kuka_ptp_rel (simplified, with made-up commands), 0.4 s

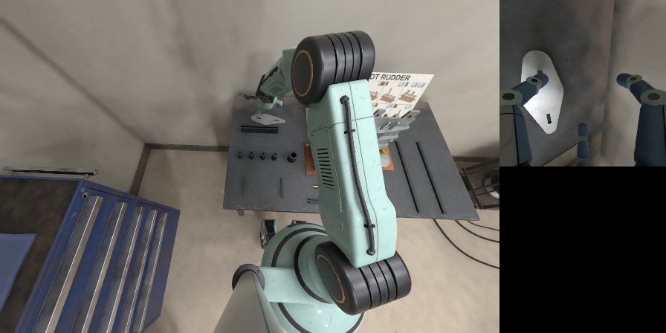R joints -17 49 86 -58 15 104, 644 162 823, 50 -4 -87, 72 -54 44, 114, tips 0 -65 147, 56 32 147, -57 32 146. Torso joints 276. Base. Camera 29 213 1500, 37 2 -93, 5 -100 0

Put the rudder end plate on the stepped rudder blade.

PTP_REL {A1 0.07, A2 1.06, A3 -0.17, A4 -2.60, A5 -0.77, A6 2.28}
GRIP(114.5)
